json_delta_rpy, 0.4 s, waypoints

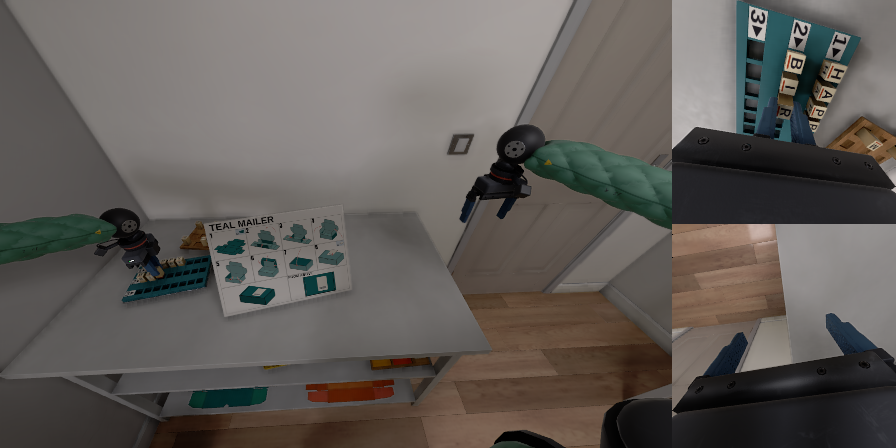R 600 -517 1082, 0 0 -100, 0 100 0, 110. L 738 532 861, 0 0 -100, 100 9 0, 19. Base. Camera 145 -13 1477, 77 -12 -63, -15 -99 0

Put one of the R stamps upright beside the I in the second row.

{"right": {"position": {"x": 0.3, "y": 0.2, "z": -0.1}, "rotation": {"roll": 0.1, "pitch": 0.1, "yaw": 0.0}}, "left": {"position": {"x": 0.0, "y": 0.3, "z": -15.6}, "rotation": {"roll": 0.0, "pitch": -0.1, "yaw": -0.1}, "grip": 0.08}}
